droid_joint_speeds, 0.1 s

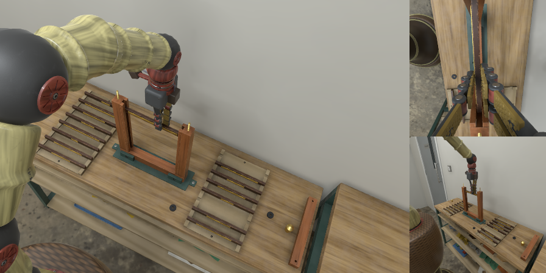R joints 0 11 24 95 1 51 89, 581 2 287, -1 1 -100, 100 1 -1, 10. Torso joints 245. Base. Camera 72 -278 1103, 54 15 -83, 42 -90 12

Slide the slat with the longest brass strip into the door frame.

[0.00, 0.21, 0.19, 0.01, 0.00, -0.41, 0.00, 1.00, 0.000, 0.000, 0.000, 0.00]
